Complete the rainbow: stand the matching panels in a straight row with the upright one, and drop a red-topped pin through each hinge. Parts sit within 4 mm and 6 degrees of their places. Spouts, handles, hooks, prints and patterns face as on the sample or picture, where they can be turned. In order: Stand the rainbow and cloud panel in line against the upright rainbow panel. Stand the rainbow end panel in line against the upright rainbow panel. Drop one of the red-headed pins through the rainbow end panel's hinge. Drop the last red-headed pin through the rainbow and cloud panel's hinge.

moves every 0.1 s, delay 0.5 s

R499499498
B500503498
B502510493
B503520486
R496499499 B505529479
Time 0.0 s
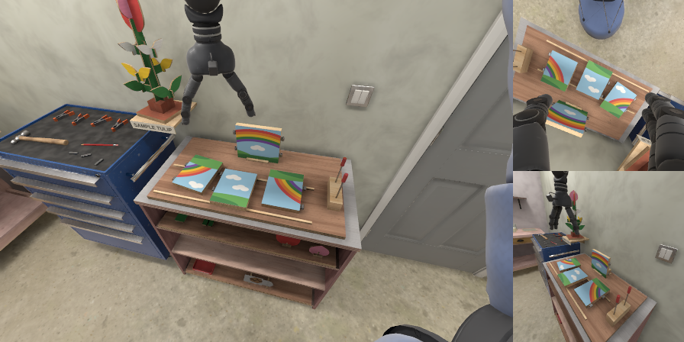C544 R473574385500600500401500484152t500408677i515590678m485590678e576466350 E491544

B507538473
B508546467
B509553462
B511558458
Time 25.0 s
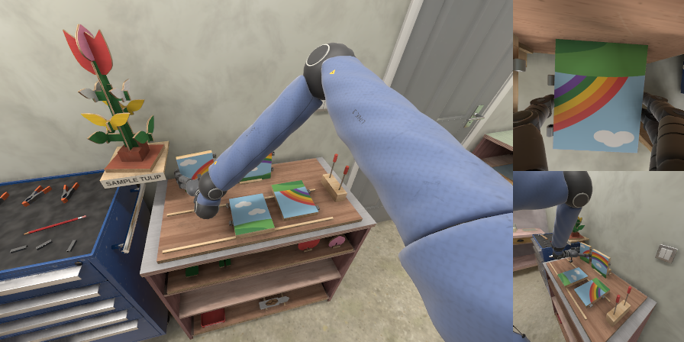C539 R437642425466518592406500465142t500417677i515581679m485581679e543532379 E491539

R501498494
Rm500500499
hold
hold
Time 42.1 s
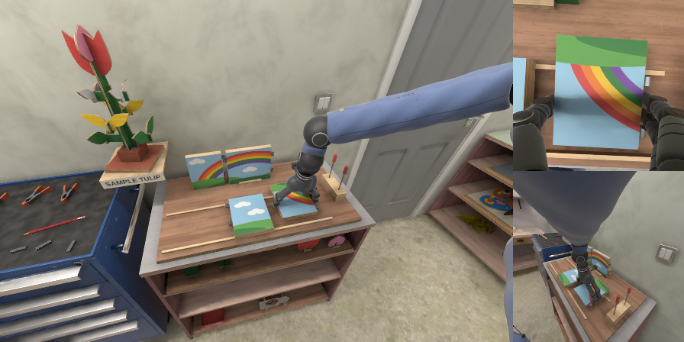C539 R538659399494597524597500522136t500420678i515578679m485579679e636527353 E491539

R502489506505516507500e512502491
R502490506505516507500
R502489506505516507500
R501489506505516508500
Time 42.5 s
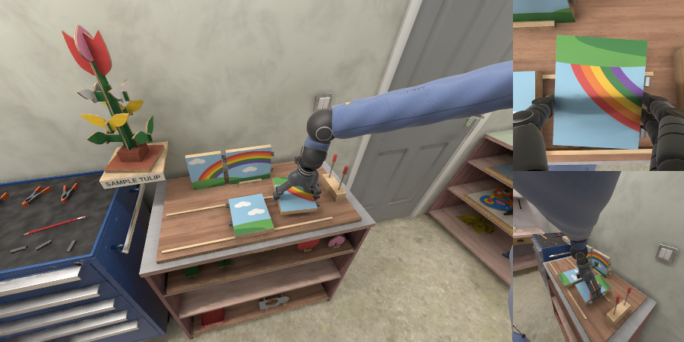C539 R538652401493596529599504509136t500420678i515578679m485579679e639526350 E491539

R502489506505516508500
R502489506505515509500
R502489506505515509500
R502490506505515509500e510505492
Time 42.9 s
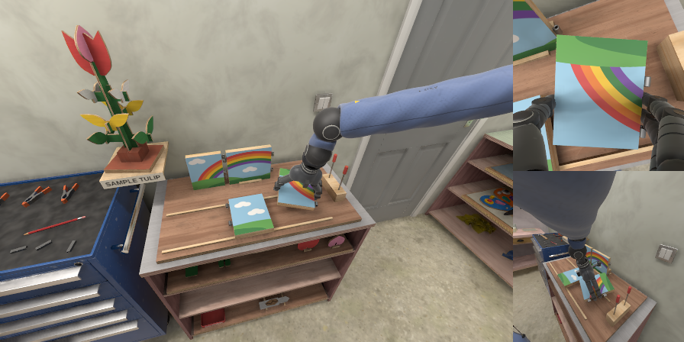C539 R540648405491592537598516485136t500420678i515578679m485579679e643526347 E491539

R502490506504515510500e512505490
R502489506504514510500e512507490
R502489506505514510500e511508491
R502490506505514511500
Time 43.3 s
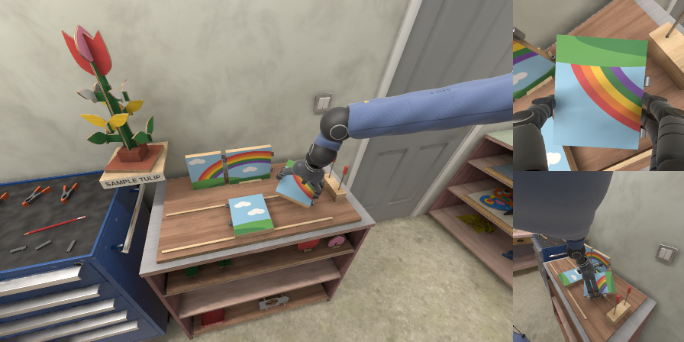C539 R541644408489588546588530464136t500420678i515578679m485579679e648529343 E491539

R502490506504514511500
R502489506504514511500
R501489506504513512500
R501490506504513512500
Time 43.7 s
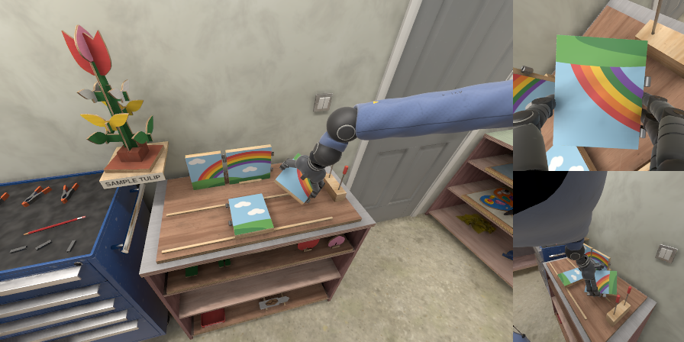C539 R542640412487583554572546448136t500420678i515578679m485579679e652530340 E491539

R502491507504513512500
R501492508504512513500e511510490
R502493509504512513500
R501493509504512513500
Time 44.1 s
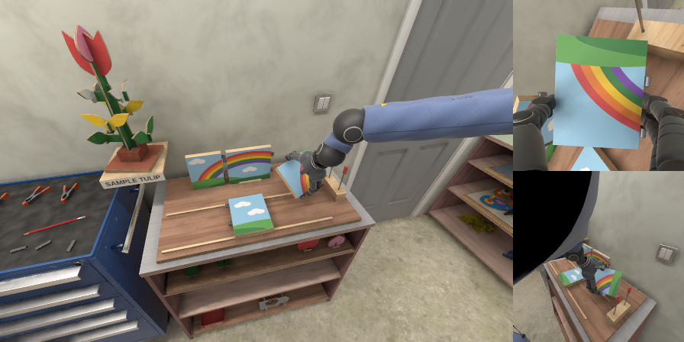C539 R543636415485577562550560437136t500420678i515578679m485579679e656533336 E491539

R501494509504512514500
R501494509504511514500
R501494510504511514500
R501494510504511514500
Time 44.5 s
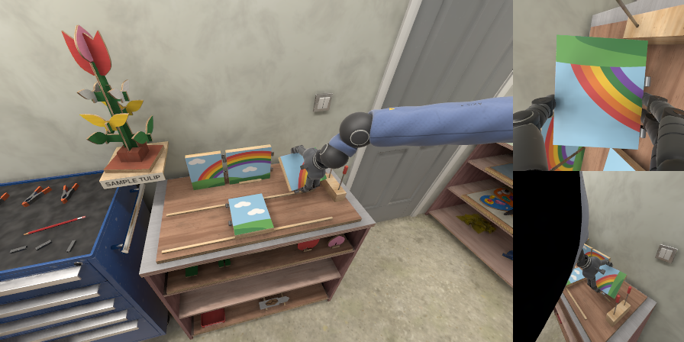C539 R544633420483570569524571433136t500420678i515579679m485579679e660537333 E491539

R501494509503510515500e510512490
R501494509503510515500e509512489
R501494509504509515500e509512491
R501494509504509516500
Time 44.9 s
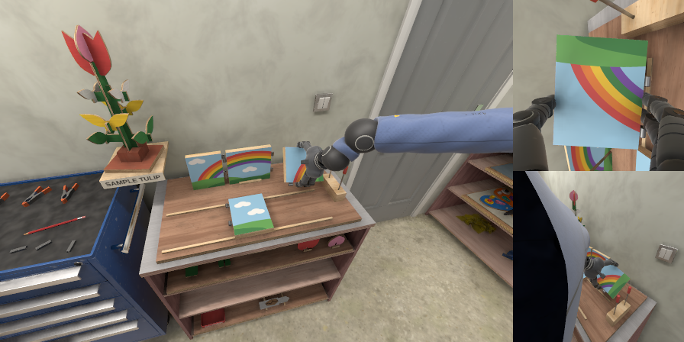C539 R545631425482563576495576435136t500420678i515579679m485579679e663542330 E491539

R502493509503509516500
R501493509503508516500
R500495510504508516500
R501496510504508516500
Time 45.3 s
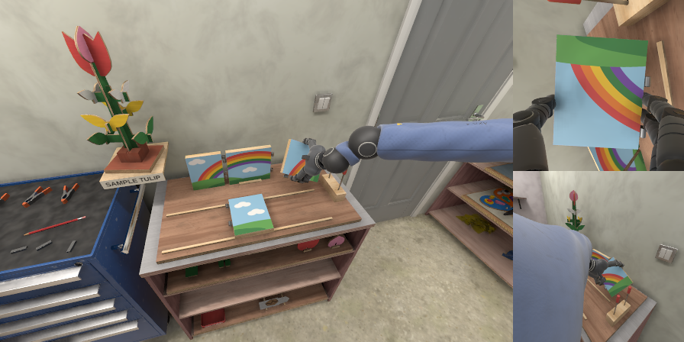C539 R545629430481555581468575442136t500420678i515579679m485579679e666547327 E491539

R501498509503507516500
R500500508503507516500
R499502509503506517500
R498504509503506517500e499513501
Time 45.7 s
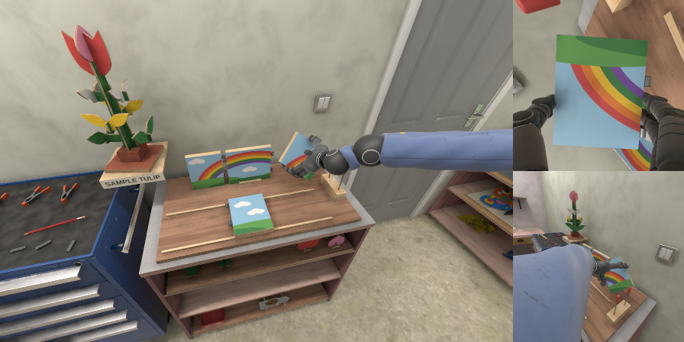C539 R546627435479546586443566451136t500420678i515579679m485579679e668552325 E491539

R498506509504506517500e497515502
R498506508504505517500e496517505
R499506508503505518500
R498506509503505518500
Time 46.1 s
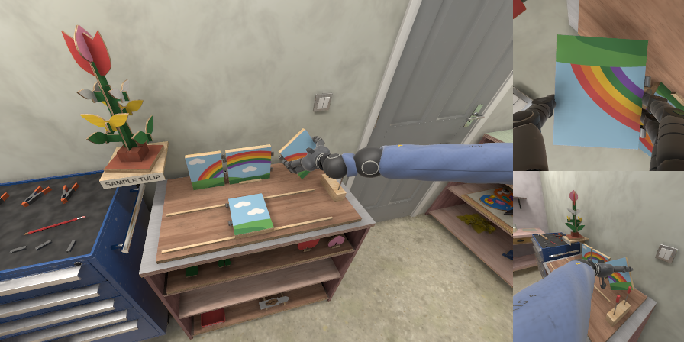C539 R547627440478538590423549461136t500420678i515579679m485579679e669558324 E491539

R498506509503504517500
R498507508503503516500
R499507508503503513500
R498507506502502510500
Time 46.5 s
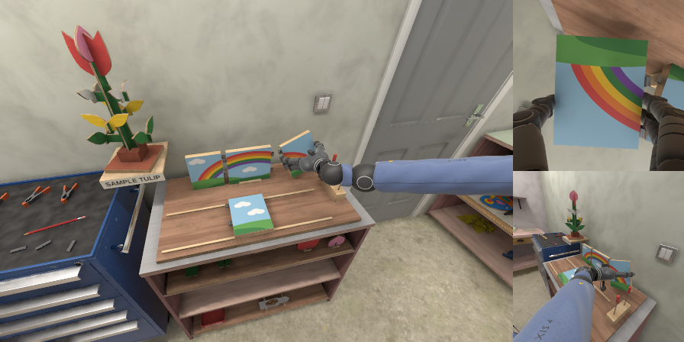C539 R546631444478528593409528470136t500420678i515579679m485579679e667565326 E491539

R498506505502502506500
R498505502501501503500
R499502501
hold
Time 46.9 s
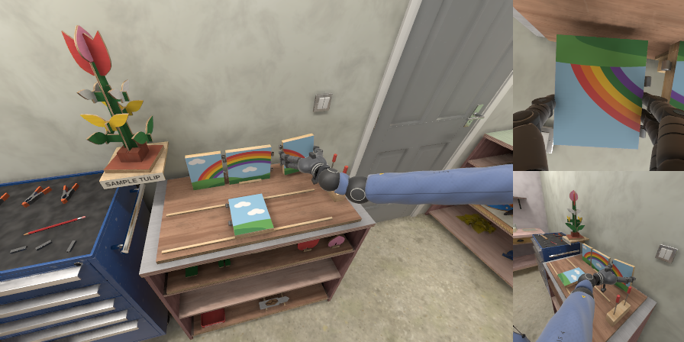C539 R546634449477520595403505475136t500420678i515579679m485579679e664572328 E491539

R499499499
hold
hold
hold
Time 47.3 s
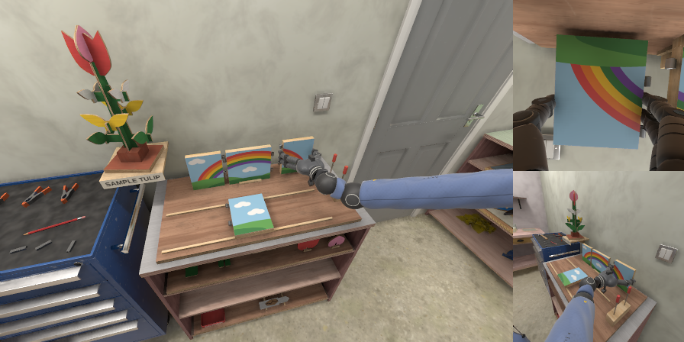C539 R546637451477517596403499477136t500420678i515579679m485579679e662575330 E491539

R499499498e499498502
R499501498
R499503499
R499504499
R499504499
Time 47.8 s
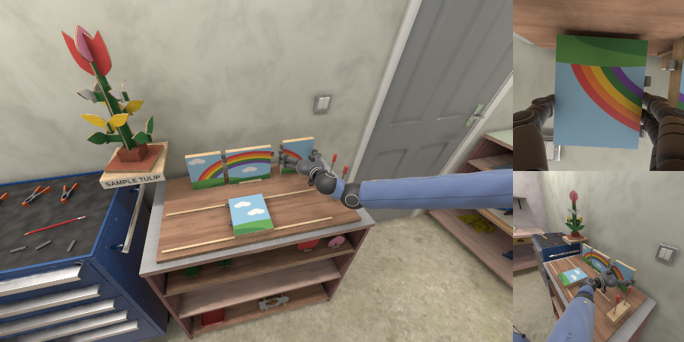C539 R546637451477517596403500477136t500420678i515579679m485579679e662575330 E491539

R499502499
R499500498
hold
hold
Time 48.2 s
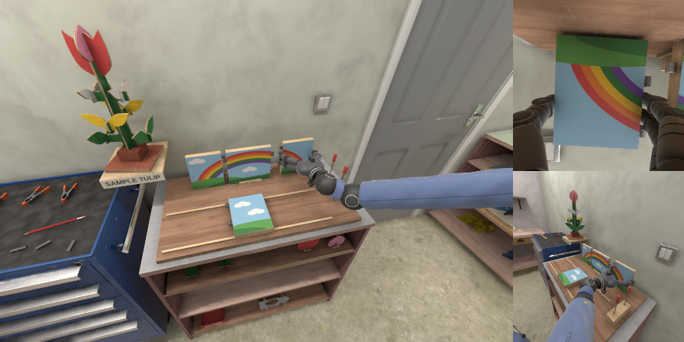C539 R546639451477517596403500477136t500420678i515579679m485579679e661575331 E491539

hold
Rt500517503i500485502m500487502
R499499499t500501500i500500501m500500501
R499498499t500499500i500501500m500501500
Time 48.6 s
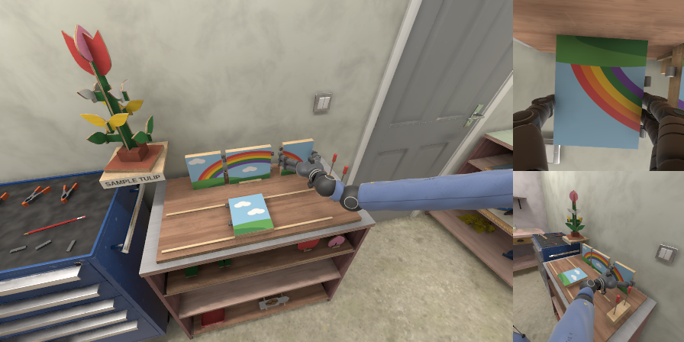C539 R546640451477517596403500477136t500420678i515579679m485579679e661576331 E491539

Rt500498500i500502500m500502500
R500497495t500497500i500503500m500503500
R501496490t500496501i500507500m500507500
R503494484t500492500i500508500m500507500
R504493481m500505500
R503494484
R501496489t500499499e504498495
R500497494e501499499
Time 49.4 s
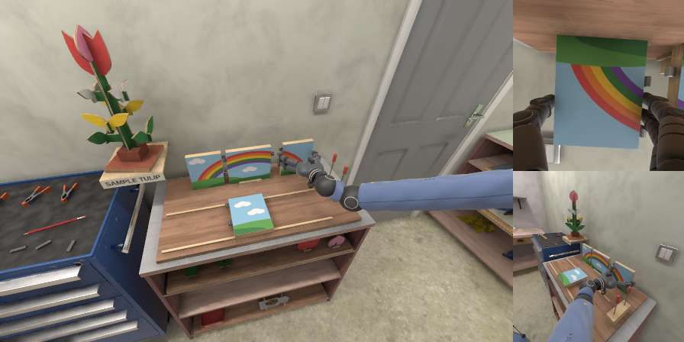C539 R546639450477517596403500477145t500416677i515583678m485583679e662576330 E491539

Re501499499
hold
hold
hold
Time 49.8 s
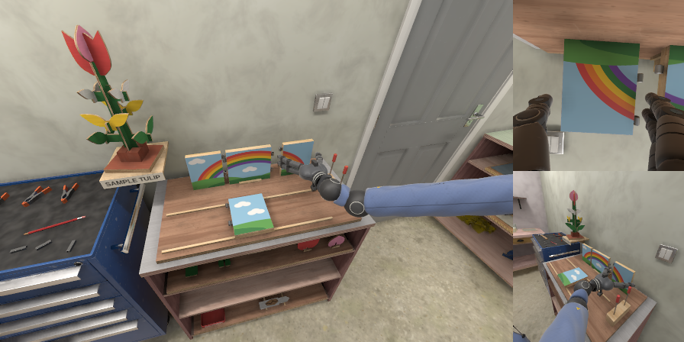C539 R547638443477517596403500477152t500408677i515590678m485590678e665576327 E491539

hold
hold
hold
hold
